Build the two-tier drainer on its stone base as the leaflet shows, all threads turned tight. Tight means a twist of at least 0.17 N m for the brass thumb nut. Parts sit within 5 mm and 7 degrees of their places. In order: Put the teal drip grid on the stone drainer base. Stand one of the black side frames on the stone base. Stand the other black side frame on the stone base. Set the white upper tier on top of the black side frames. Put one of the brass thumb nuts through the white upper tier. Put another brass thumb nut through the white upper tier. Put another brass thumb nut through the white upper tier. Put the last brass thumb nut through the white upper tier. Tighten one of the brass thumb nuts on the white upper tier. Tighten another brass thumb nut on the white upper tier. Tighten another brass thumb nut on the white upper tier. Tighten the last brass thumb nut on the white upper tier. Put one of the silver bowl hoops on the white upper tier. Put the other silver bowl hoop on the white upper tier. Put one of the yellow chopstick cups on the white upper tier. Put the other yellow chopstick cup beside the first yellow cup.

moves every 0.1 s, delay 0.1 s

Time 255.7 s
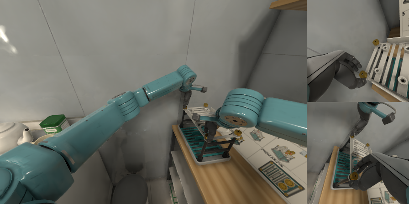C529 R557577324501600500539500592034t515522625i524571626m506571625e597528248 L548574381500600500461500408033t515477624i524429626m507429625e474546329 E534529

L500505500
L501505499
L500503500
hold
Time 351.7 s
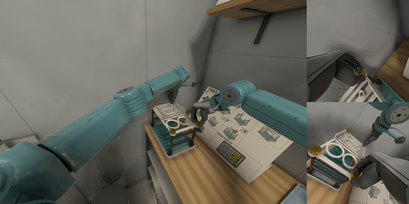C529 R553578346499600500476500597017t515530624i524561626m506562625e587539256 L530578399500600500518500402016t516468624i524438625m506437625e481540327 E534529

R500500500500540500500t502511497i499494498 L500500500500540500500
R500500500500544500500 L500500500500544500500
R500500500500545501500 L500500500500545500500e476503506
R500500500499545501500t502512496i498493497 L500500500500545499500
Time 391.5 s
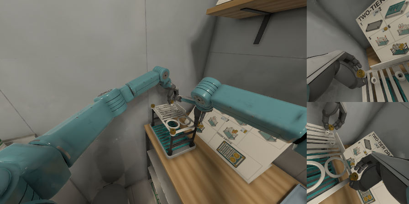C529 R553577345499600501562500578034t515522624i524571625m506571626e575532262 L531577398501600501431502428034t516477624i524429625m506428625e461544333 E534529

Rt500499500i500501500 L500499500m500499500
R500498500 L500498500
R500495499501500500500 L500496499
R502486496503500500500 L499489496501502499500
R506479491505500499500 L498482490503504499500e484494502
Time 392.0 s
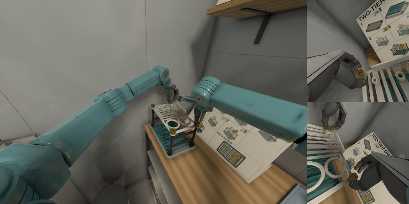C529 R553576345499600501562499579036t515521624i524572625m506572626e575531261 L531577398501600501431502428036t515478624i524428625m506427625e461544333 E534529

R513476482509500498500 L497481477507509497500e466500503
R519477473513499497500 L496485463510514496500
R523478466515498497500 L496489451512518495500
R528477459515498497500e549488458 L499492439513523495500
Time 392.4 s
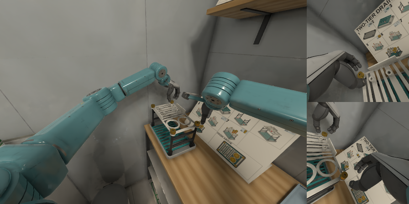C529 R558567339502599514561487578036t515521624i524572625m506572626e588527254 L530570389505599511423511438036t515478624i524428625m506427625e449545334 E534529

R532478453512499497500 L502497430513526495500
R534479451507499497500 L507502427510527496500
R535482452502498496500 L513506429507527499500e486505497
R536483452499498496500e527492450 L518510431504528501500
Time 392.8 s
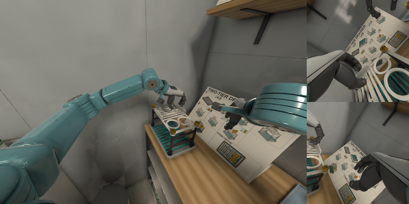C529 R571557321506594532558471576036t515521624i524572625m506572626e607523235 L531567362519595525408526471036t515478624i524428625m506427625e432550332 E534529

R536485452497499496500e525493447 L522513433503528503500
R536486452496499495500e520497446 L526515435501528504500
R535490453496499495500e517503446 L530519438501527505500
R533493456498499496500e512506447 L534522441501527505500
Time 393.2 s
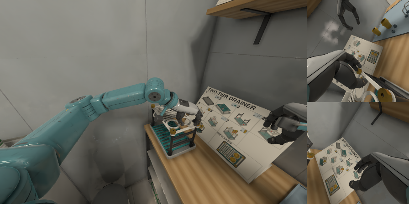C529 R587550300511594531555468577036t515521624i524572625m506572626e618521213 L540573334525595521403523511036t515478624i524428625m506427625e436551332 E534529

R526496465500499497500 L535523446501526504500
R515498479500500498500 L534521455501523502500
R506499491500500499500 L527518467500518501500
L516512482500511500500
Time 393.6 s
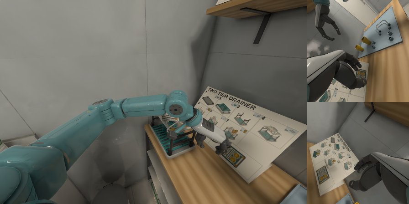C529 R597548286515594530552466578036t515521624i524572625m506572626e622524194 L555581310526596514413517547036t515478624i524428625m506427625e454555333 E534529

R501500500 L508505492
L503501498500501500500
R500500500
hold
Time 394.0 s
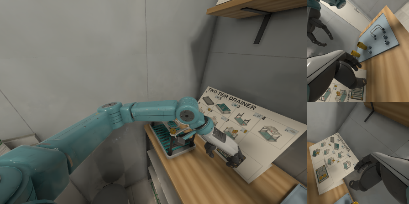C529 R598548285516594530552466578036t515521624i524572625m506572626e622524193 L559585305527596511418516555036t515478624i524428625m506427625e460557331 E534529

hold
B498497500
B493489500
B485476500
B478464499
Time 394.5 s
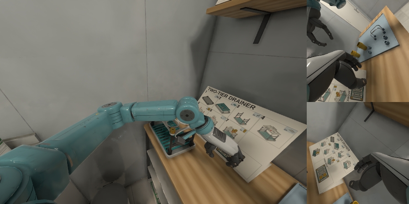C529 R598548285516594530552466579036t515521624i524572625m506572626e622524192 L559585305527596511418517555036t515478624i524428625m506427625e461557331 E534529

B472457499
B470454499
B471454500
B475459500
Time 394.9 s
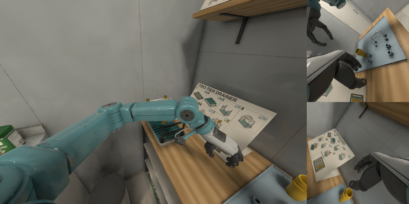C529 R598548285516594530552466578036t515521624i524572625m506572626e622524193 L559585305527596511418516555036t515478624i524428625m506427625e460557331 E534529

B480469500
B488482499
hold
hold
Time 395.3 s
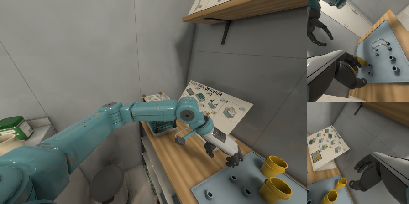C529 R598548285516594531552466578036t515521624i524572625m506572626e622524194 L559585305526596512418516555036t515478624i524428625m506427625e460557332 E534529

hold
hold
hold
hold
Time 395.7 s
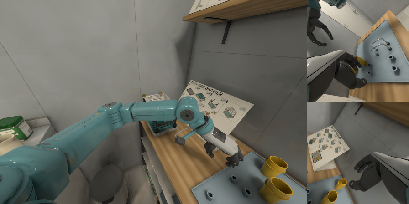C529 R598548285516594530552466578036t515521624i524572625m506572626e622524193 L559585305527596511418516555036t515478624i524428625m506427625e460557331 E534529

hold
hold
L501500496500502500500t500499500
L503501490499504500500t500495500i500504500m500504500
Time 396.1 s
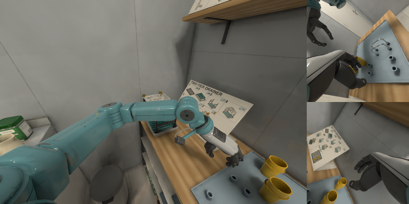C529 R598548285516594530552466578036t515521624i524572625m506572626e622524193 L559585305527596511418516555036t515478624i524428625m506427625e460557331 E534529

L508504475499511500500
L513506460499518500500i500504500m500504500
L517509449498524502500t500501500i499500500m501500500
L519511444496526505500t500494499i499503500m500503500
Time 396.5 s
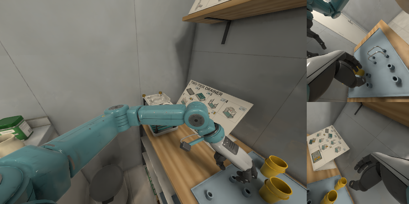C529 R598548285516594530552466578036t515521624i524572625m506572626e622524193 L563586295528596506428517567028t515474624i524431625m506431625e467559330 E534529

L519512445492526509500t500499500i500501500m500502500
L518512451490524511500t500495499i500502499m500503499
L513513466491517509500t501487497i499507499m500507498
L507514480494510506500t500499500i500501500m500501500
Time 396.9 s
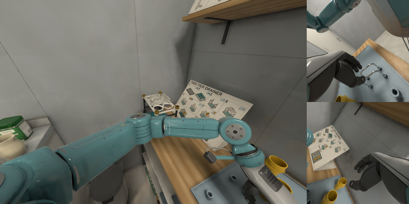C529 R598548285516594530552466578036t515521624i524572625m506572626e622524193 L570591272515598487455518587023t515471624i524433625m506433625e488563320 E534529

L503512492t501493498i500504499m500504499
L501507498500501501500t499508502i501497501m500496501
Lm500497501
hold
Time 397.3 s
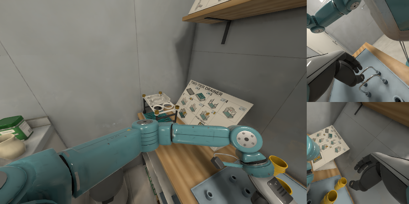C529 R598548285516594530552466578036t515521624i524572625m506572626e622524193 L572596266508598481462521590016t515467623i524436625m507436624e494565314 E534529

hold
hold
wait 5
L500500502
L500501504
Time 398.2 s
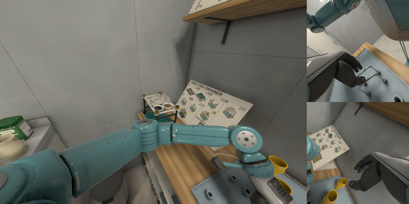C529 R598548285516594530552466578036t515521624i524572625m506572626e622524193 L572596266508598481462520590023t515472624i524434625m507434625e494565314 E534529

L500505505500499500500
L500510506
L500515504
L500517502
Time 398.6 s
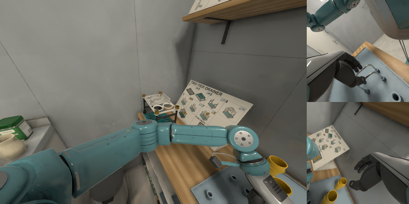C529 R598548285516594530552466578036t515521624i524572625m506572626e622524193 L572598268508598481461520590023t515472624i524434625m507434625e493566315 E534529

L500513500e498504500
L500508500e499501501
L500503500e499500500
hold
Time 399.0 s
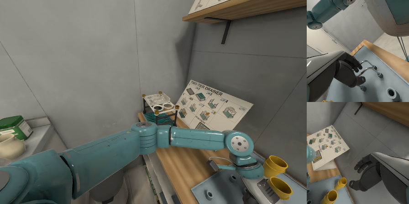C529 R598548285516594530552466578036t515521624i524572625m506572626e622524193 L572603269508598481461520590023t515472624i524434625m507434625e492568314 E534529

hold
hold
Lt500497500i500503500m500502500
Lt500495500i500505500m500505500
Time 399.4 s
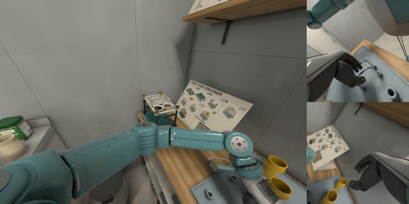C529 R598548285516594530552466578036t515521624i524572625m506572626e622524193 L572604269508598481461520590023t515472624i524434625m507434625e492568314 E534529

Li500505500
Lt500496500i500505500m500505500
Lt500496500i500505500m500505500
Lt500496500i500505500m500505500
